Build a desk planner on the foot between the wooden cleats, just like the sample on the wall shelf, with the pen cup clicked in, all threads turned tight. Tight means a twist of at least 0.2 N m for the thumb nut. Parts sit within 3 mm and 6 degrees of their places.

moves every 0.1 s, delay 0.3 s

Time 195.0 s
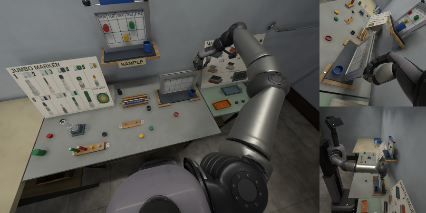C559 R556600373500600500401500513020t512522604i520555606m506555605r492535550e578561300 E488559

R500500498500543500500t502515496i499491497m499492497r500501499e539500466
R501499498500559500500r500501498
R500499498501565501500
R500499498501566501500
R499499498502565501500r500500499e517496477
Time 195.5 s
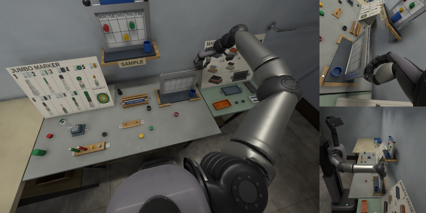C559 R556601373501600499412502548018t512524604i521555605m505555605r492536549e587560292 E488559

R499499498502565501500
R499499499502566501500
R499499499502568500500
R499499499501568500500e479483520
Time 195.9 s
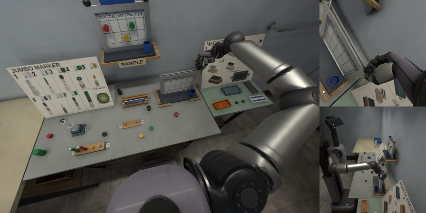C559 R556601373501600498460502591018t512524604i521555605m505555605r492536547e593559284 E488559

R499499499501569499500
R500499499501568499500
R500499499501568499500e457486535
R500499499501568499500t502511497i498492498m500494498
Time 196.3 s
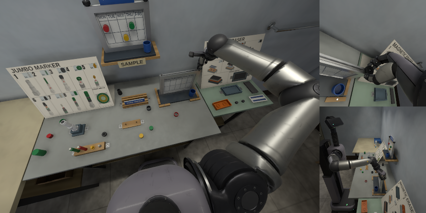C559 R556601373499600498543502590018t512524604i521555605m505555605r492536547e588553288 E488559

R499499499501568499500t500505499i499497499m500498499
R499499499500563499500t500501500i500501500m500501500
R499499499500528499500t500499500i501503500m500503500
R499499499500487499500t500498499i501504500m500504500
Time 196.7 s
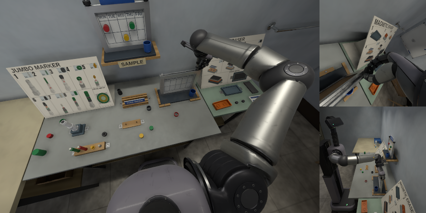C559 R556601373499600500590501543019t513522604i520554605m505554605r492536547e577549297 E488559

R500498498501454499500t501497499i500505500m500505500
R500498498501439500500t501496500i499504500m500505500r500499503
R498498498500434500500i499503500r500498505
R497499498500432500500r500498506
